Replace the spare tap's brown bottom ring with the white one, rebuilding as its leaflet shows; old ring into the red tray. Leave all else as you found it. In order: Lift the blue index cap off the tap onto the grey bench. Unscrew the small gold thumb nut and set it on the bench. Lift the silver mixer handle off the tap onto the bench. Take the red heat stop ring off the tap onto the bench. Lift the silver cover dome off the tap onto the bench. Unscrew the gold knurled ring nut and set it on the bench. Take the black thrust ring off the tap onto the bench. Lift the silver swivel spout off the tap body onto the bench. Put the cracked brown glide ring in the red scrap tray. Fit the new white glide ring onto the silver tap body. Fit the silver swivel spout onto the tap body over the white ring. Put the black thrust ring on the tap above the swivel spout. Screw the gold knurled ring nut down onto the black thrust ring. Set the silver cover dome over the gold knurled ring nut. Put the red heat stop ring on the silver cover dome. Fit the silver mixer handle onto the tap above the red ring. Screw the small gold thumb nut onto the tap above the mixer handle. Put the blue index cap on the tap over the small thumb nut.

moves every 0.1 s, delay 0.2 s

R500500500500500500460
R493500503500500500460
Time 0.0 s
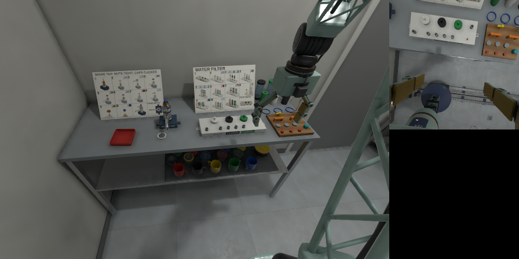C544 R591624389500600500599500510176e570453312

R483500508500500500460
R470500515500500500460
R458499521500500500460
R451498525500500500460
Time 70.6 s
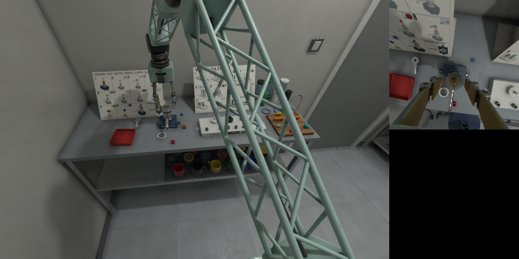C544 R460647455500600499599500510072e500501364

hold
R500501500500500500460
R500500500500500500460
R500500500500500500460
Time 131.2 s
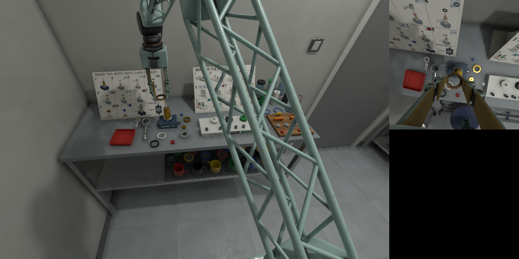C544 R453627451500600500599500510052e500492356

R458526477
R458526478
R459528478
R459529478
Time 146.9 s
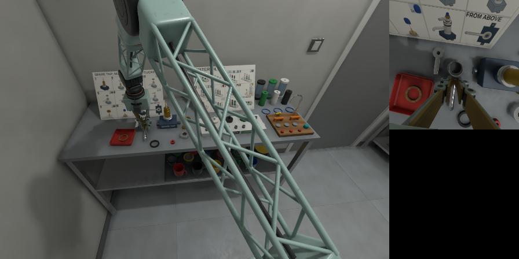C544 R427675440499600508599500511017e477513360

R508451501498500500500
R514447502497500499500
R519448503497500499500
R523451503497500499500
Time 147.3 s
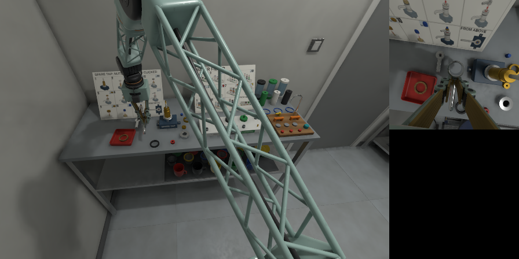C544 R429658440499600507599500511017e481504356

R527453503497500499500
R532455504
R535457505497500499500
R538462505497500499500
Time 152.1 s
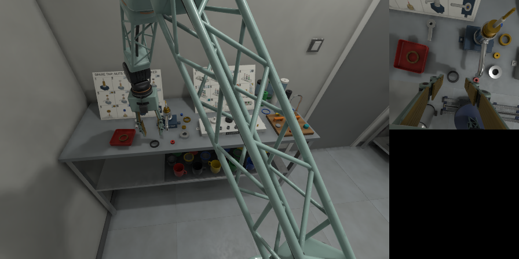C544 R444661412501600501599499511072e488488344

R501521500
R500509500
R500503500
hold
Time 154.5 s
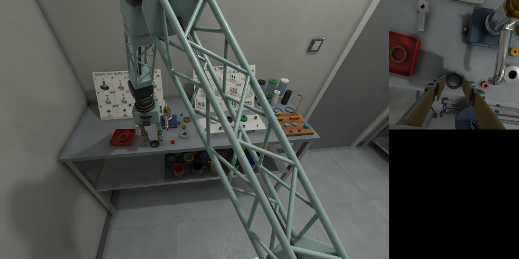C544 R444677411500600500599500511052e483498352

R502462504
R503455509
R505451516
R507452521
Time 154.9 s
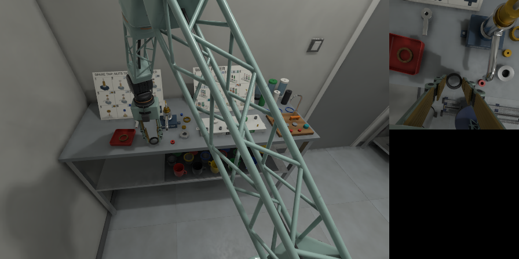C544 R445669412500600501599500511052e486493348

R509456525
R510458529
R511461533
R512464536
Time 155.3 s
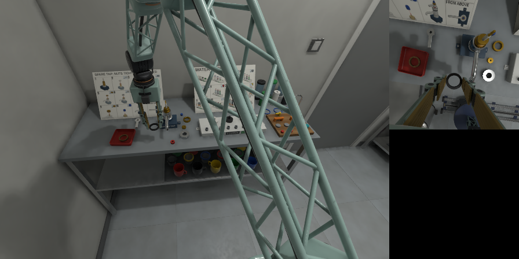C544 R447649420500600500599500511052e493486345

R514468540
R515472542
R516480544
R515490544
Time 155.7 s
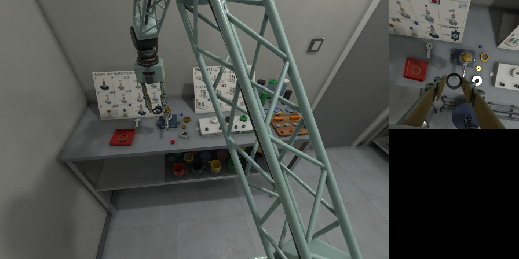C544 R452633435500600499599500511052e499485347

R512506537
R509520527
R505531514
R502534505
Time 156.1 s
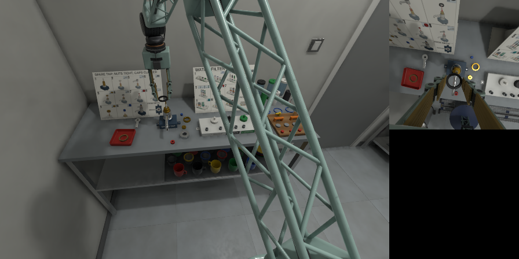C544 R458627452500600498599500511052e502492356

R500530501
R499521500
R500511499
hold
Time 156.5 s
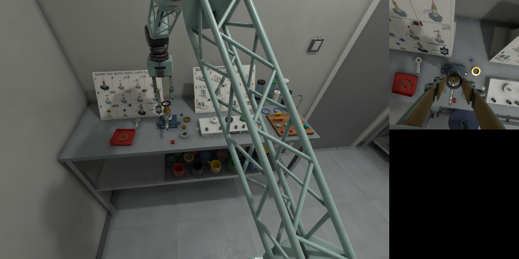C544 R460640455500600500599500511052e501498361

R500499500
hold
R500501500
R500504500
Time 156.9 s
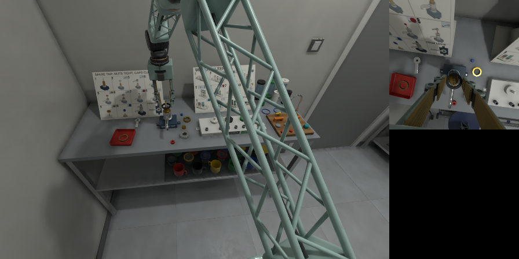C544 R459643455500600500599500511052e501498362

R500508500
R500514500
R500517500
R500515500
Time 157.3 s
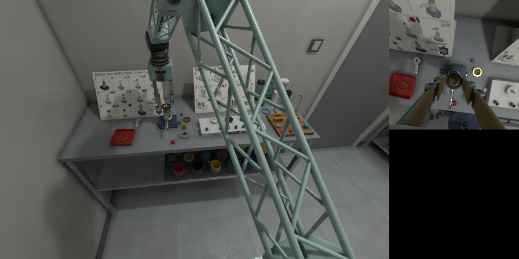C544 R459644455500600500599500511052e501499363

R500510500
R500505500
hold
R500501500
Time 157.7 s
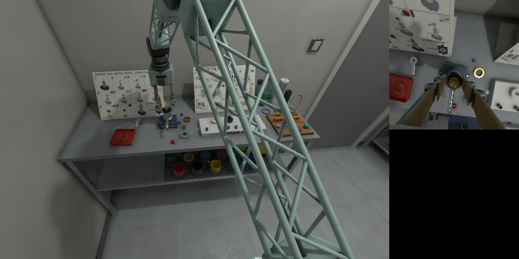C544 R459650455500600500599500511052e500502364

hold
hold
R500501500500500500512
hold
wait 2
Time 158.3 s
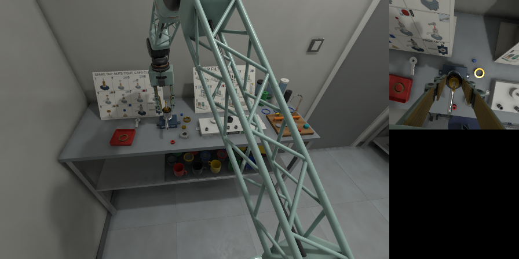C544 R459650455500600500599500511052e500502365

hold
hold
R500494500500499500500
R500485500500498500500
R501473500500494500503
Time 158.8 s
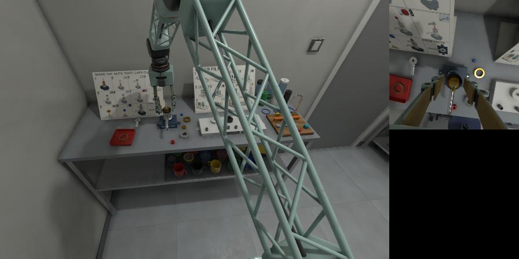C544 R459651455500600500599500511065e500502365

R502465501500488500503
R506461502500483500503
R510459503499482500500
R516466505499483500500
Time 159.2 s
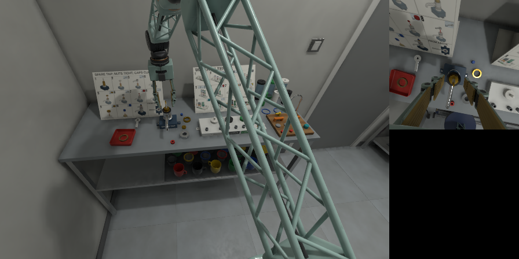C544 R460641455500600500598500520068e501498361

R522477507499484500500
R528492509500485500500
R532509510500484499500
R531522510500483499500
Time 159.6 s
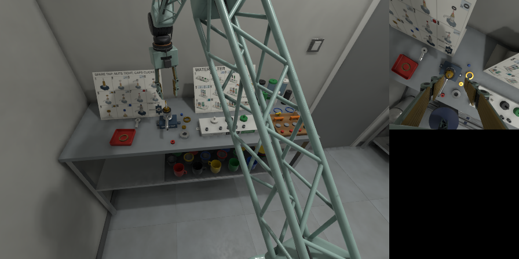C544 R466626457500600500590500544068e507492358

R527530509500483500500
R523535507500483500500
R519537506500482499500
R516538505500482499500
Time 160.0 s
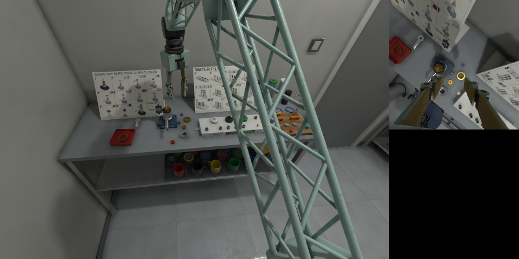C544 R478634461499600500576501565068e513494363

R513540504501483499500
R512540503501483500500
R508541502501482500500
R506539502501483500500
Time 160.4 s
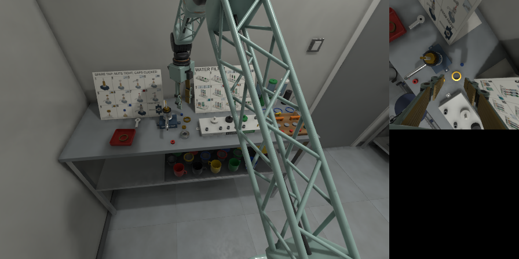C544 R486650463500600499557501582068e515501369

R504537500501484500500
R502530500501487500500
R501521500501491500500
R500511501501495500500
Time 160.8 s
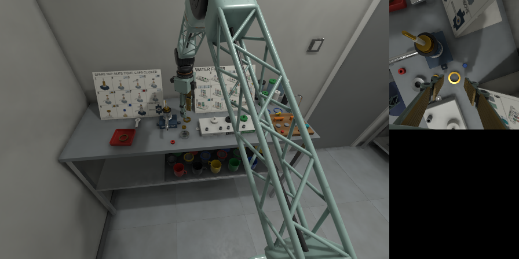C544 R489666464500600499534501594068e515509375

R500504501
R500501500
hold
hold
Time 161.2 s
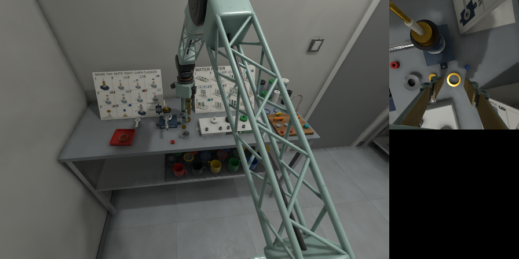C544 R489673464500600500526500597068e514512378

hold
R500506500
R500511500
R500512500
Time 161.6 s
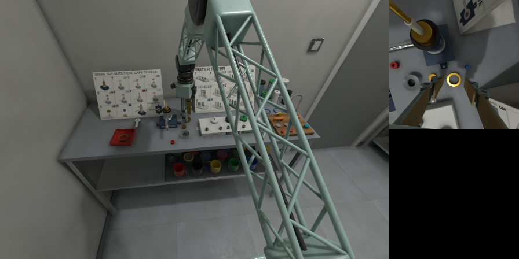C544 R489673464500600500526500597068e514512377

R500508500
R500504500
hold
hold
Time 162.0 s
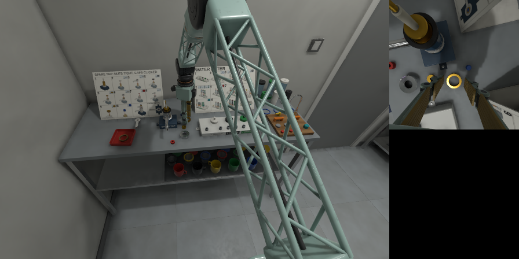C544 R489677464500600500526500597068e514515379

R500500500500500500460
R500500500500500500460
R500500500500500500460
R500499500500500500460
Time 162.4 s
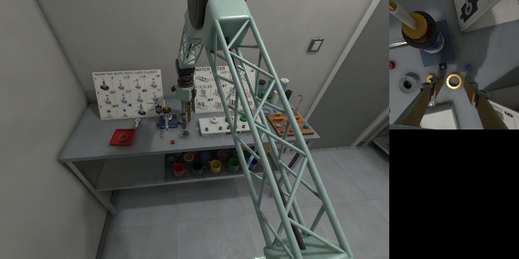C544 R489677464500600500526500597061e514515379

R500500500500500500490
R500500500500500500490
R500500500500500500490
hold
hold
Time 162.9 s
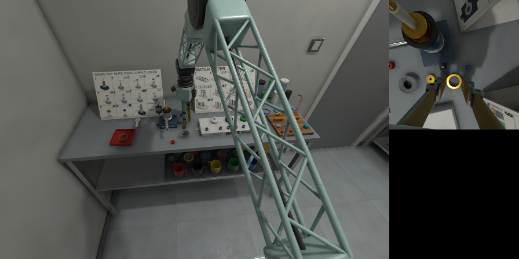C544 R489677464500600500526500597048e514515379

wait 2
R500488500
R499475500
R498458499500499500500
R496451499500498500500
R493446497499497499500
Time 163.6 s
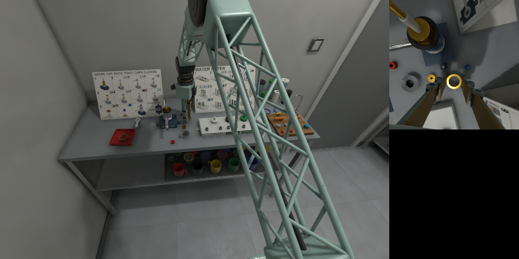C544 R489672464500600500526500597048e514512377

R489446497499497499500
R484448495
R479450493499498500500
R472454491499497500500
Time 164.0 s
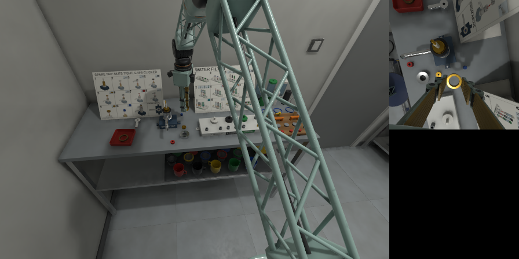C544 R486651463500600501522499597048e515501369

R465460490499497500500
R459472488499498500500
R457484487499498500500
R464501489
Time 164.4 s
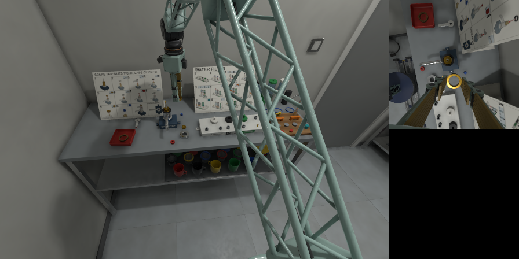C544 R475631460500600501519499598048e511493361

R476515492500498501500
R489528497
R497533499
R501529501
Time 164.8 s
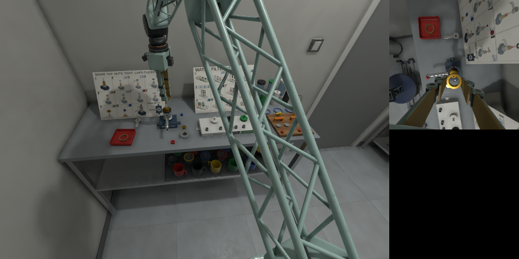C544 R460630455502600500517500599048e502494358

R501521500
R500510500
hold
hold
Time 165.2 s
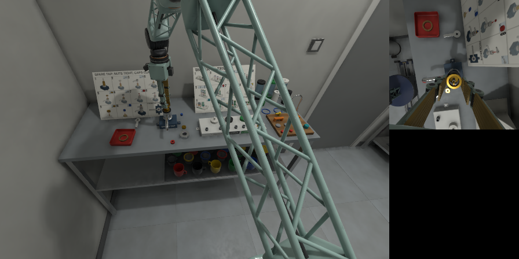C544 R459642455500600500516500599048e501498362

hold
hold
R500504499
R500508499
R500511500
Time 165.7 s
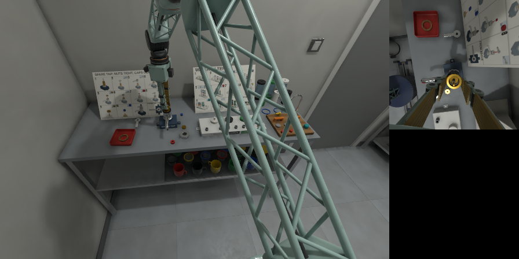C544 R459642455500600500516500599048e501498362

R500510500
R500506500
R500503500
hold
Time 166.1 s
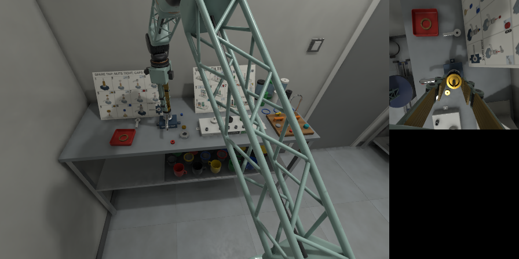C544 R459646455500600500516500599048e500500363

hold
R500501500500518500500
R500501500500535500500
R500501500500542500500
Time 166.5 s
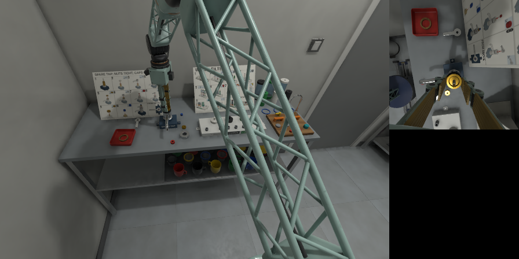C544 R459647455500600500518500598048e500500363

R500501500500542500500
R500501500500542500500
R500501500500542500500
R500501500500542500500
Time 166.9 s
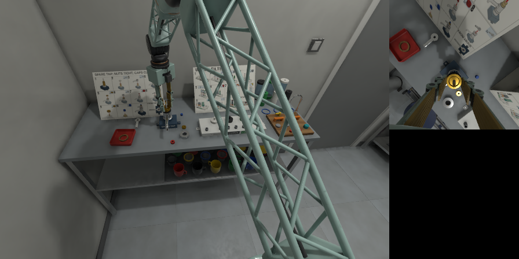C544 R459647455500600500571500570048e500500363

R500501500500543500500
R500501500500543500500
R500501500500542500500
R500501500500542500500
